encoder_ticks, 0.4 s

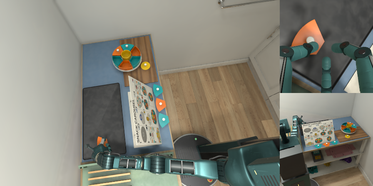R joints 16 71 46 -8 -74 139, 702 -281 80, -3 -55 -84, -98 -16 14, 28, tips 0 -26 152, 17 10 151, -18 10 151. Torso joints 501. Base. Camera 425 -155 1117, -2 -37 -93, -97 21 -6
2236,2853,2572,1958,1204,3634,28,0,-26,152,17,10,151,-18,10,151,501,0,0,2048

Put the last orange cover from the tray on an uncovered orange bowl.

2248,2842,2589,1979,1240,3701,31,0,-24,152,21,12,152,-21,12,152,501,0,0,2048
